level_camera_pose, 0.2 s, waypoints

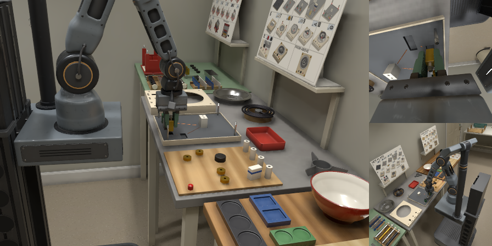R -27 439 1019, 0 100 0, -97 0 -23, 17. Base. Camera 501, 2 40 92, 100 -5 0
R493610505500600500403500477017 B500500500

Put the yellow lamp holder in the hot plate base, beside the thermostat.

R493612505500600500403500478000
